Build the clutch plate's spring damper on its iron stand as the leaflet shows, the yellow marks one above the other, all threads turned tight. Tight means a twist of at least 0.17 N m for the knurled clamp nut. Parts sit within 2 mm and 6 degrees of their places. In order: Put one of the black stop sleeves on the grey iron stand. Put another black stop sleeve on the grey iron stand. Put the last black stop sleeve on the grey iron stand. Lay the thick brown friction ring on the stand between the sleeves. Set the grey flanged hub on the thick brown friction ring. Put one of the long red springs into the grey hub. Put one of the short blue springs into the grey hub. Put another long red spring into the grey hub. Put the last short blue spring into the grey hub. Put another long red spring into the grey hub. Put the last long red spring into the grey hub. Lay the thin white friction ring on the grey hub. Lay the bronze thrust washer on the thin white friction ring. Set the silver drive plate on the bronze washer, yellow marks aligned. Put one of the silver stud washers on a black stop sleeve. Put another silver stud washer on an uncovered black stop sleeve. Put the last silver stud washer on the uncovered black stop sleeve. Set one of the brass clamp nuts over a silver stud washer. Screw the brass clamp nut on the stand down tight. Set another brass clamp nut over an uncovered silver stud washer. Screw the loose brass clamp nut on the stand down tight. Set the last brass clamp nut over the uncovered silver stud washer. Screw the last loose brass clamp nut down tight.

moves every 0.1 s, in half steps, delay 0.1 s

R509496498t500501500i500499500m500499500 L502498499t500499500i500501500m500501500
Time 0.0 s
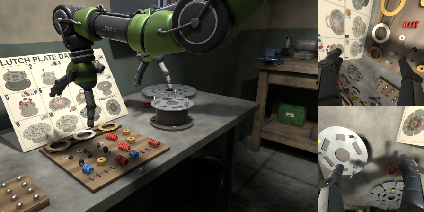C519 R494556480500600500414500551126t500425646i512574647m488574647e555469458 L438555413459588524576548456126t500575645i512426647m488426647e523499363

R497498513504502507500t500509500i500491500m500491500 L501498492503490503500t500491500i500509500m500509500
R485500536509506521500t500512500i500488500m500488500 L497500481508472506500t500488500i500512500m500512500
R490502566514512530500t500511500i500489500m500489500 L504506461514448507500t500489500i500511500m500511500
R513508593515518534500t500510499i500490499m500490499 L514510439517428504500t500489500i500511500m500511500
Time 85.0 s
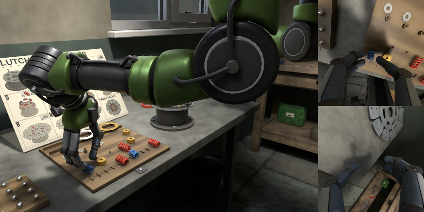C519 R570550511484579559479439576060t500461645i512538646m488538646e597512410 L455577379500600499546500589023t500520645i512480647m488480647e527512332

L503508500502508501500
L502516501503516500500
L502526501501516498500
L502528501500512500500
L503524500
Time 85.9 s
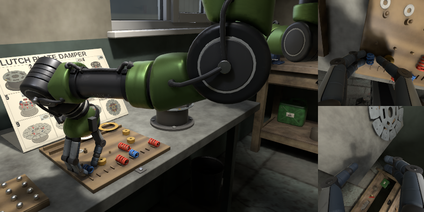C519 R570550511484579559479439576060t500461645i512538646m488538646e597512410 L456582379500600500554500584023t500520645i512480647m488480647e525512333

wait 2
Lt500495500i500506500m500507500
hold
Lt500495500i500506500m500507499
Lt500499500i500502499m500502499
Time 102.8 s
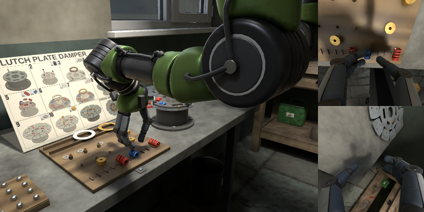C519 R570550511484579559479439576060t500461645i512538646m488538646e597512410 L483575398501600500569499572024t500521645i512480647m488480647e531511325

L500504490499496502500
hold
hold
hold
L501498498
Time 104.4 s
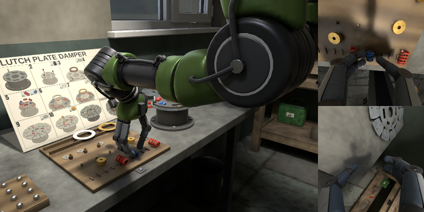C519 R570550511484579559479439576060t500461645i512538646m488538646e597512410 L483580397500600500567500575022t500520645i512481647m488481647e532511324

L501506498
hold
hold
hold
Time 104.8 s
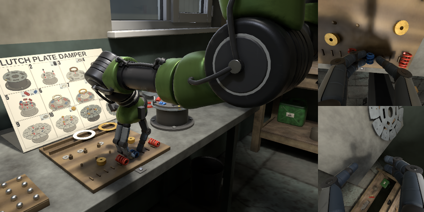C519 R570550511484579559479439576060t500461645i512538646m488538646e597512410 L483582397500600500567500575022t500520645i512481647m488481647e532511325

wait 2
Lt500496500i500505500m500506500
L501498498
Lt500496501i500501500m500501500
Lt500496500m500500499
Lt500498499i500503499m500505498
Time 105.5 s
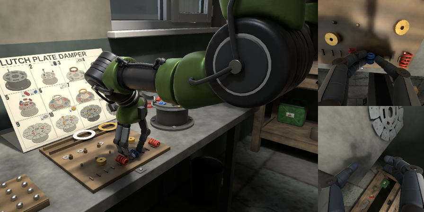C519 R570550511484579559479439576060t500461645i512538646m488538646e597512410 L482582397500600500567500575017t500517646i512483647m488483648e532511325

Lt500496498i500507498m500508498
Lt500495497i500508497m500509497
Li500507498m500508498
L503484503m500507498
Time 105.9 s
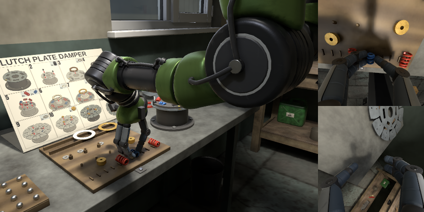C519 R570550511484579559479439576060t500461645i512538646m488538646e597512410 L483582397500600500567500575015t500516645i512484647m488484647e532511325

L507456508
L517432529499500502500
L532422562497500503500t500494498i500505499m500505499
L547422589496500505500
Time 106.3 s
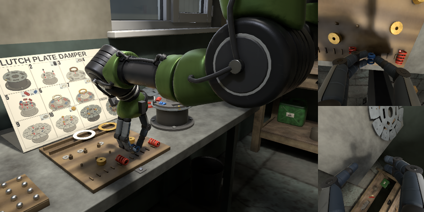C519 R570550511484579559479439576060t500461645i512538646m488538646e597512410 L483577398500600500566500575015t500517645i512485647m488485647e532511324

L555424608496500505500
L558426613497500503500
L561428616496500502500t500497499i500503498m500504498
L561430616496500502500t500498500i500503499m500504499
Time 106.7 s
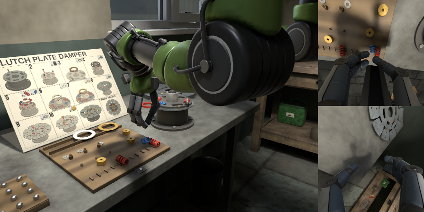C519 R570550511484579559479439576060t500461645i512538646m488538646e597512410 L491565414497600497567504575006t500511643i512489646m488489646e525512328

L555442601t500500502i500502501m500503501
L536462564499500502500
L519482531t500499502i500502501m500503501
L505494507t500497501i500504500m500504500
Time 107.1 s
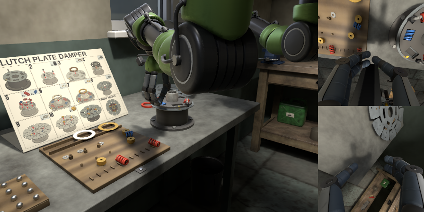C519 R570550511484579559479439576060t500461645i512538646m488538646e597512410 L499555430496600495566507574002t500511645i512491646m488492646e520512340

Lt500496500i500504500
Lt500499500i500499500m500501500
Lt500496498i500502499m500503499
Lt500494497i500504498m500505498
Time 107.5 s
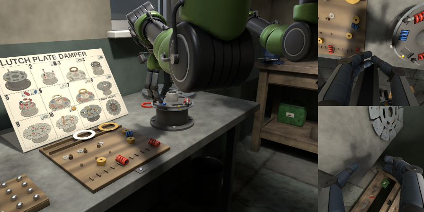C519 R570550511484579559479439576060t500461645i512538646m488538646e597512409 L500555432496600495566507574000t500508645i512494646m488495646e519512341

hold
hold
Lt500499500i500500501m500501499
L497502497499502502500t500500501
L483516496492510509500t500504501i500496501m500496501
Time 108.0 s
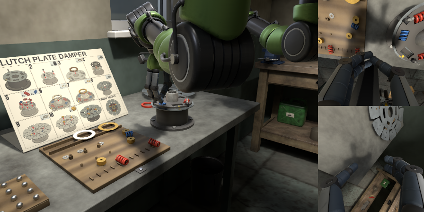C519 R570550511484579559479439576060t500461645i512538646m488538646e597512409 L500555432496600495566507574000t500505644i512495645m488497646e519512341

L463532496486518517500t500510501i500490501m500489501
L448546494481526523500t500514500i500486500m500486500
L438552494479530527500t500511500m500487500
L435556491477532528500m500492500
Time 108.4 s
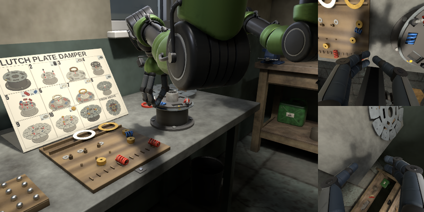C519 R570550511484579559479439576060t500461645i512538646m488538646e597512409 L495559431488599490571516569009t500514645i512487647m488488646e518512344

L435556491479532529500
L438556491480530528500
L445556492483528525500
L459554493488520518500
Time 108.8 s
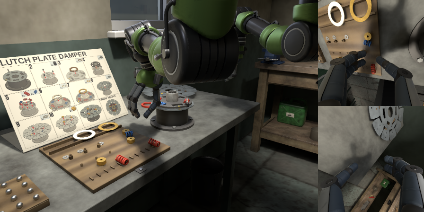C519 R570550511484579559479439576060t500461645i512538646m488538646e597512409 L484568430471594482578534553023t500520645i512481646m488481646e516511350

L475552496491514511500
L487548497
L493542497
L488526493
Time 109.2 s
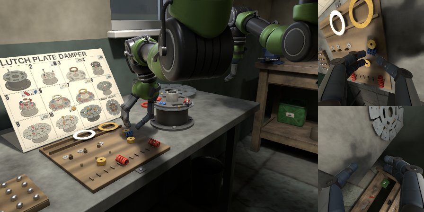C519 R570550511484579559479439576060t500461645i512538646m488538646e597512409 L479576429462590479579544543023t500520645i512481646m488480646e515510353

L483514489502500501500
L477504487
L476500486
L476498486
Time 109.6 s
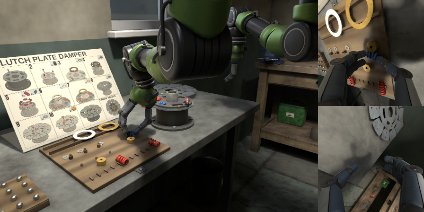C519 R570550511484579559479439576060t500461645i512538646m488538646e597512409 L476580428461590479579544542023t500520645i512481646m488480646e515510353

L477498487
L477498487
L477498487
L476500486
